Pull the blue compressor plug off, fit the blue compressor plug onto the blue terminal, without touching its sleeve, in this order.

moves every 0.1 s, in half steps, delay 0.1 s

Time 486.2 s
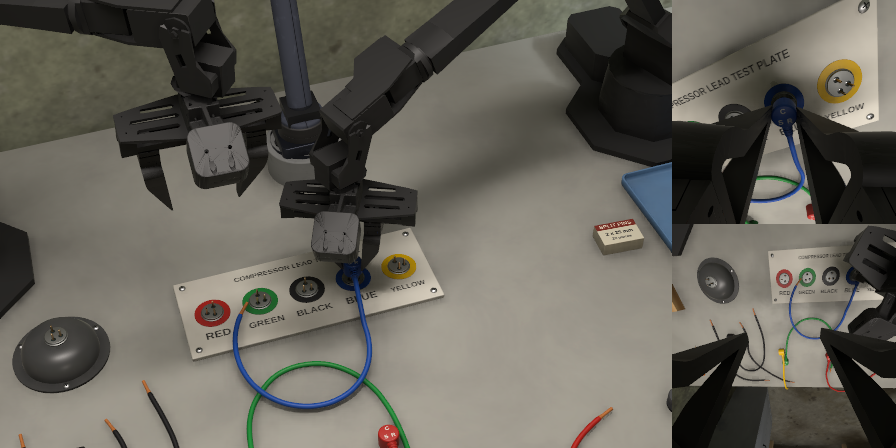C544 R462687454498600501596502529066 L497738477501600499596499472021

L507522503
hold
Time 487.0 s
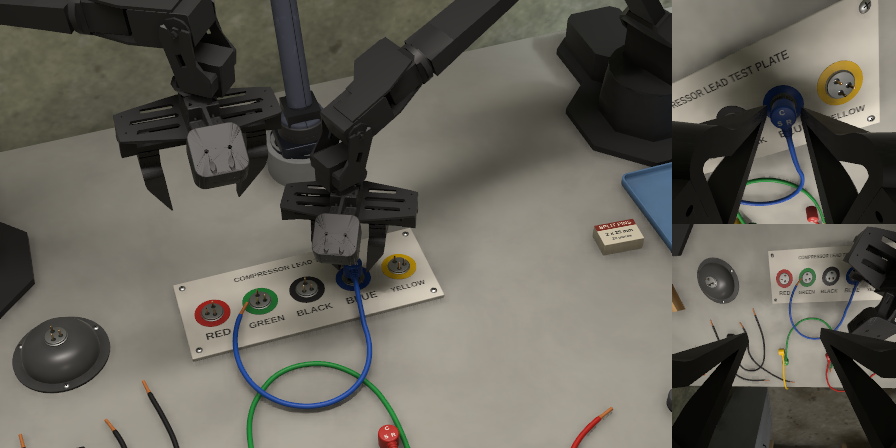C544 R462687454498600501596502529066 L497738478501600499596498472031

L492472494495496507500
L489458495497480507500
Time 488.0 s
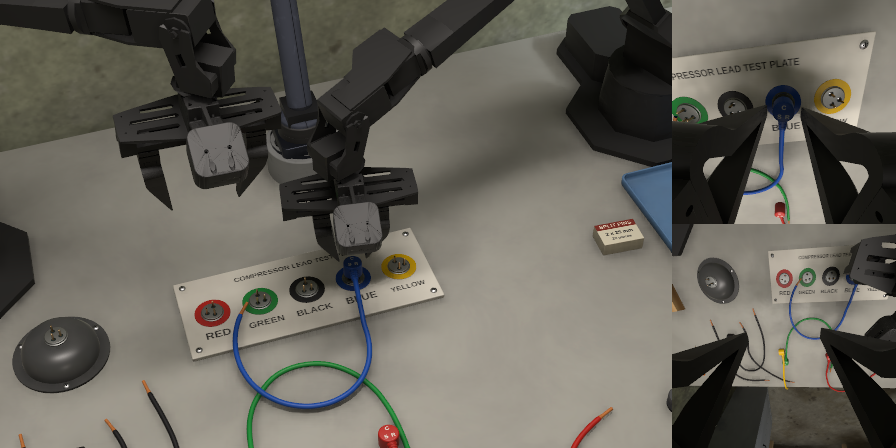C544 R462687454498600501596502529066 L497734478502600501600498498031

hold
hold
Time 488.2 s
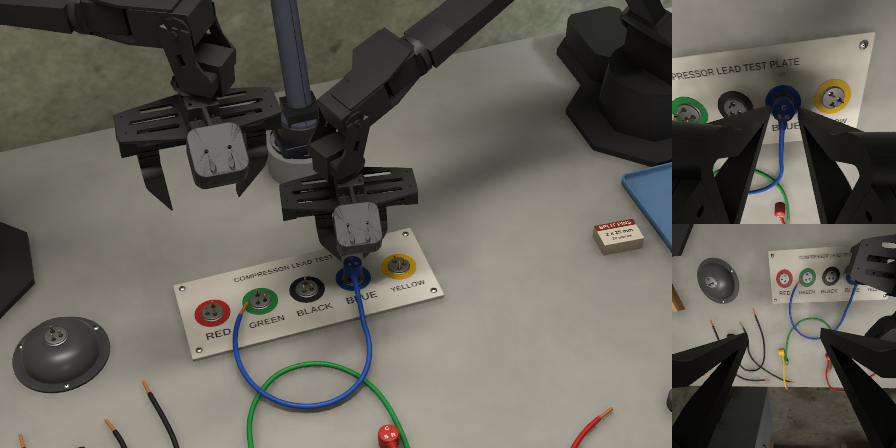C544 R462687454498600501596502529066 L497734478502600501600498498021

hold
L491460490
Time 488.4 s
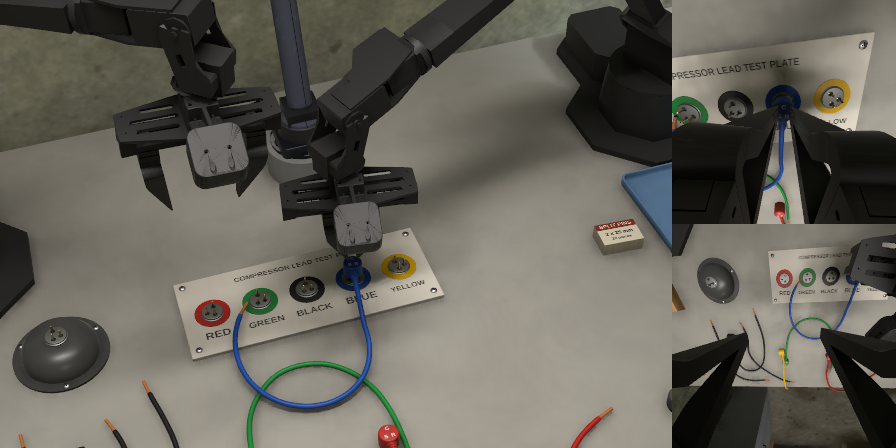C544 R462687454498600501596502529066 L497734478502600501600498498010

L491476490495500507500
L491490490498500505500
L495500491498500504500
L498506495499500502500
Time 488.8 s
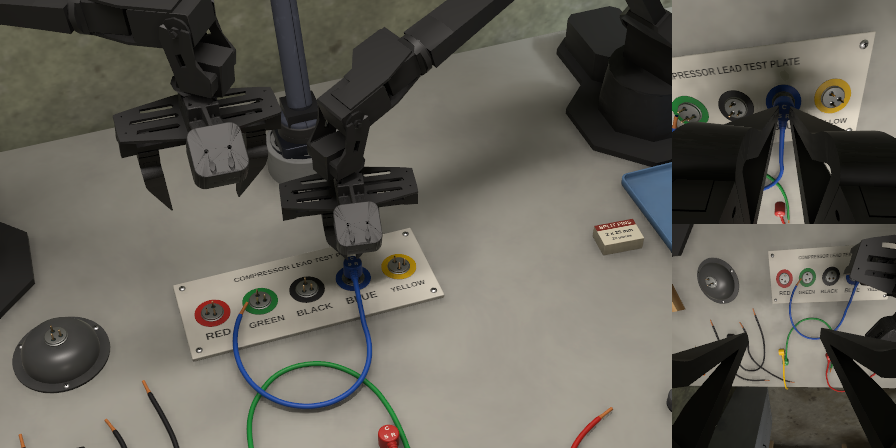C544 R462687454498600501596502529066 L497734478502600501600498498010

L502516496500500500500
L506526501502500496500
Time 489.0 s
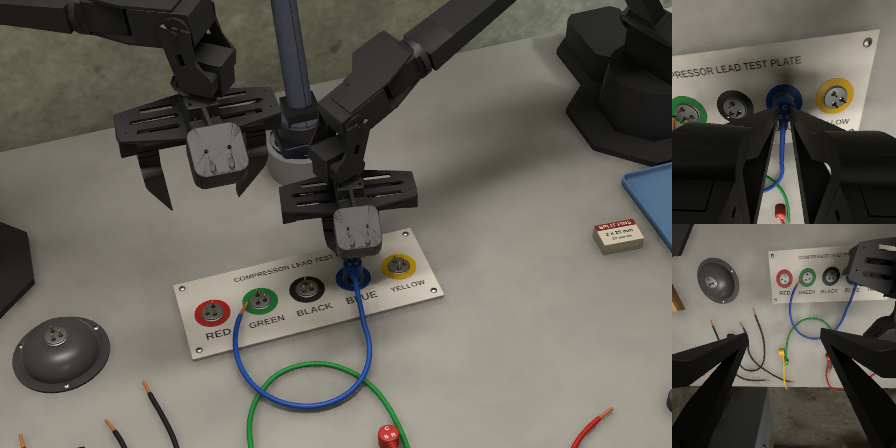C544 R462687454498600501596502529066 L497735478502600501600498498010

L509538504504500495500
L513552506506500492500
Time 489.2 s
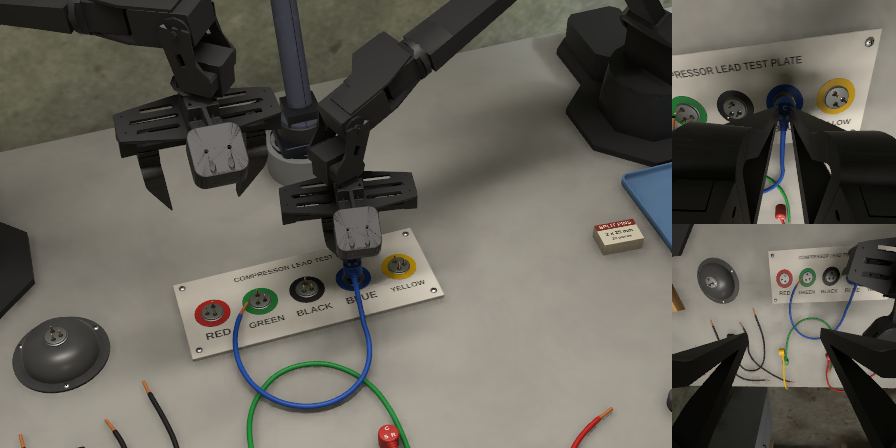C544 R462687454498600501596502529066 L497735478502600501600498498010

L516560507507498490500
L519566511510498487500
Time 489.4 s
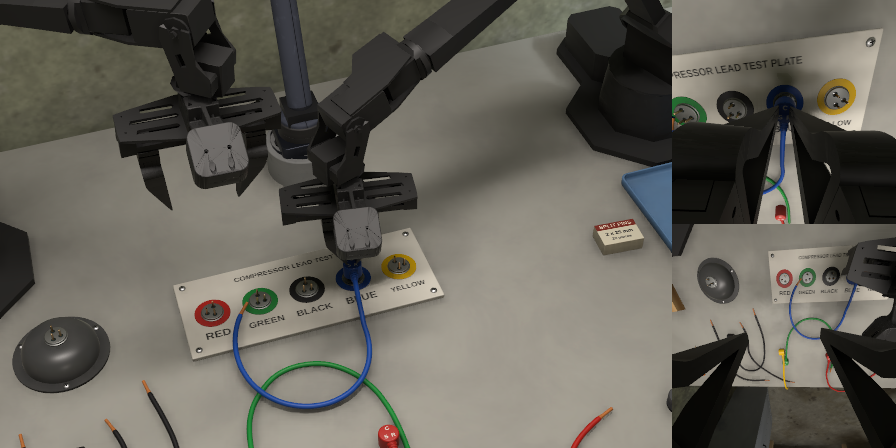C544 R462687454498600501596502529066 L497735478502600501600498498010

L519566511
L519560511
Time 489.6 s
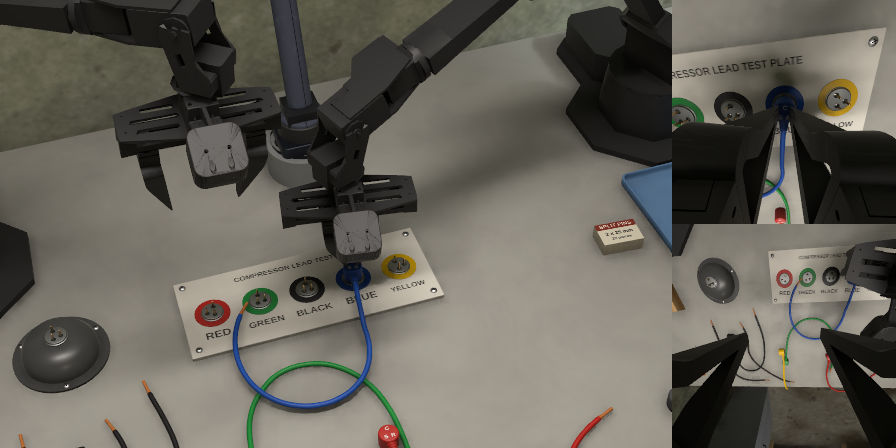C544 R462687454498600501596502529066 L497736478502600501600498498010

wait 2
L508520506502500495500
L497486501499500502521
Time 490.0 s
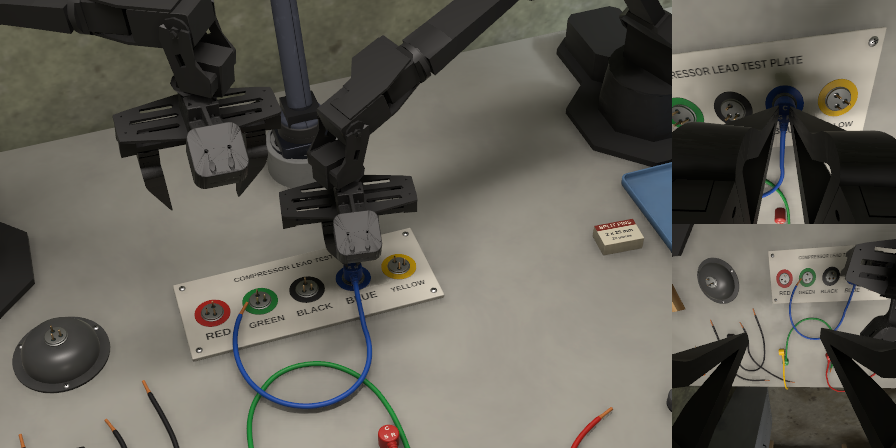C544 R462687454498600501596502529066 L497736478502600502600498498010

L496478500497500503500
L494476499
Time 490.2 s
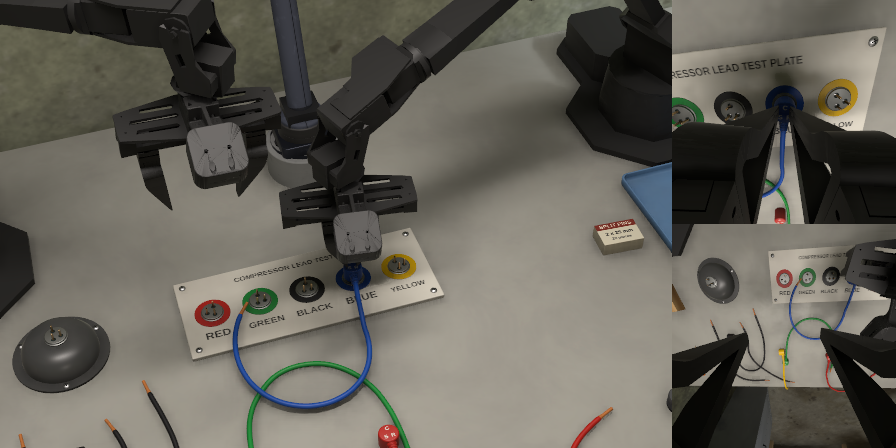C544 R462687454498600501596502529066 L497736478502600502600498498014

hold
L490480498
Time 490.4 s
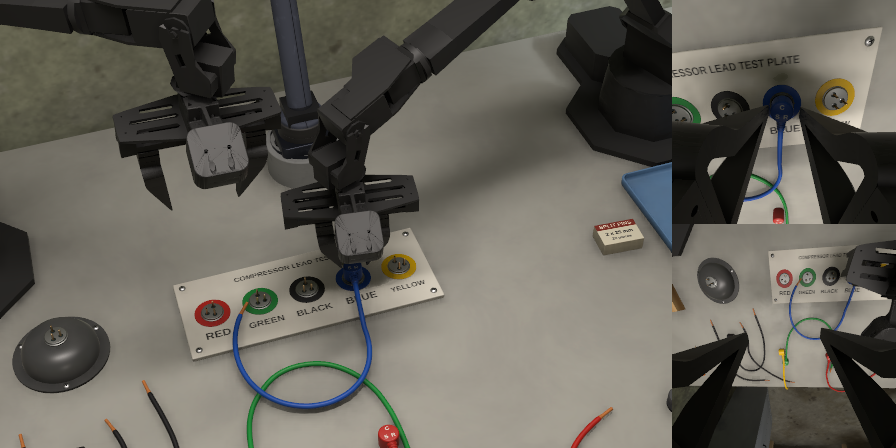C544 R462687454498600501596502529066 L497736478503600502600497499031

L493494495
L496508494498502504500
